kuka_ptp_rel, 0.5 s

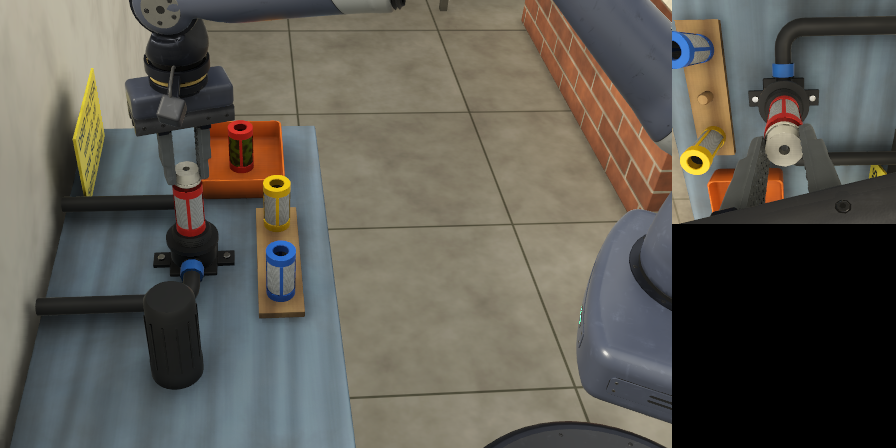R joints -15 58 43 0 78 62, 657 165 969, 0 0 -100, 72 69 0, 28. Torso joints 517. Camera 213 832 1569, 27 -71 -65, -92 -39 4

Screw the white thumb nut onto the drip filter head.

PTP_REL {A1 0.00, A2 0.38, A3 -0.84, A4 0.02, A5 0.51, A6 58.84}
GRIP(0.0)
